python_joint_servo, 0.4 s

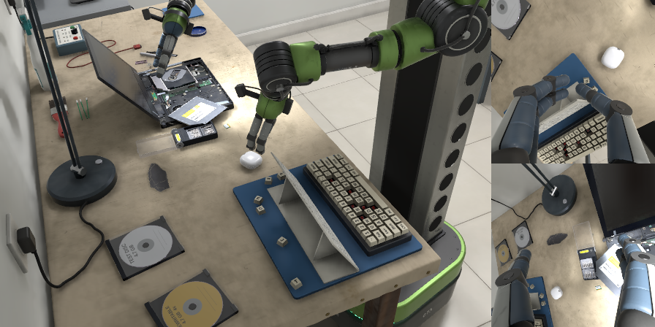R joints 39 -5 98 64 -83 68, 509 -365 222, 56 7 -83, -39 -86 -33, 126, tips 0 -75 146, 12 74 147, -12 74 147. L joints -25 4 86 33 -96 54, 451 -23 144, 27 -14 -95, -83 -53 -16, 9, tips 0 12 143, 12 -14 145, -12 -14 145. Torso joints 773. Base. Camera 943 698 824, -41 -65 -64, -81 58 -7
right.servo_j([0.673, -0.081, 1.719, 1.124, -1.442, 1.181])
right.gripper.move(0.126)
right.move_thumb(0.000, -0.075, 0.146)
right.move_index(0.012, 0.074, 0.147)
right.move_middle(-0.012, 0.074, 0.147)
left.servo_j([-0.443, 0.074, 1.503, 0.580, -1.681, 0.934])
left.gripper.move(0.009)
left.move_thumb(0.000, 0.012, 0.143)
left.move_index(0.012, -0.014, 0.145)
left.move_middle(-0.012, -0.014, 0.145)
torso.move(0.773)
base.move(0.000, 0.000, 0.000)

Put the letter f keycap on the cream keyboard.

right.servo_j([0.674, -0.082, 1.719, 1.124, -1.443, 1.180])
left.servo_j([-0.484, 0.256, 1.146, 0.541, -1.743, 0.885])
left.gripper.move(0.020)
left.move_thumb(0.000, 0.019, 0.146)
left.move_index(0.012, -0.018, 0.146)
left.move_middle(-0.012, -0.018, 0.146)
